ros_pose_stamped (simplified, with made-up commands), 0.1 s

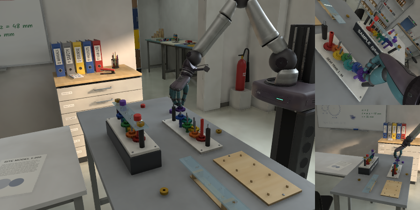R 479 -212 124, 0 0 -100, 95 30 0, 5, tips 15 37 124, 21 57 125, 4 58 125, -12 52 122, -28 54 110. Base. Camera 1068 787 532, -39 -86 -34, -90 43 -4
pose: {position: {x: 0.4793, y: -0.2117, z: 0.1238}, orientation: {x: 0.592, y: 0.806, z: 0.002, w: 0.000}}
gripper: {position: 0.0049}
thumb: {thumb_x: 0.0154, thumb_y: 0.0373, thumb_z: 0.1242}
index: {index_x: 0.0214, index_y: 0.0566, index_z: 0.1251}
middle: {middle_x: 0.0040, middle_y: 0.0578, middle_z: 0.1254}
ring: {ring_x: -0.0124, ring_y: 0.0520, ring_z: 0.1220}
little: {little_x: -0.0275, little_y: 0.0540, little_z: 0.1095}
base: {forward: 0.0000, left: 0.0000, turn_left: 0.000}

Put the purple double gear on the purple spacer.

pose: {position: {x: 0.4791, y: -0.2117, z: 0.1170}, orientation: {x: 0.592, y: 0.806, z: 0.002, w: 0.001}}
gripper: {position: 0.0000}
thumb: {thumb_x: 0.0144, thumb_y: 0.0450, thumb_z: 0.1218}
index: {index_x: 0.0204, index_y: 0.0532, index_z: 0.1241}
middle: {middle_x: 0.0045, middle_y: 0.0520, middle_z: 0.1227}
ring: {ring_x: -0.0124, ring_y: 0.0526, ring_z: 0.1219}
base: {forward: 0.0000, left: -0.0002, turn_left: 0.000}
